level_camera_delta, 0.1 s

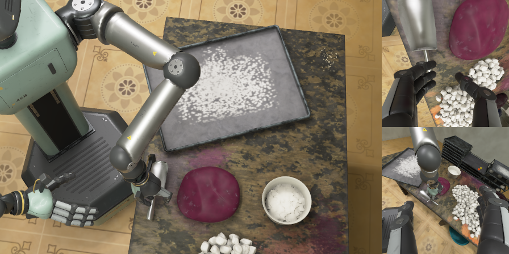R -326 1410 380, 79 56 25, 48 -31 -82, 126, tips 0 -75 145, 23 74 147, 0 74 147, -23 74 147. L -147 1721 456, 27 95 -16, 92 -30 -26, 37, tips 0 29 145, 23 -27 147, 0 -26 147, -23 -26 147. Camera 1848, -2 93 38, 100 2 0

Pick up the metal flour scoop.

R500500500500500500500 L468512499496492504499t500500500i500500500m500500500r500500500
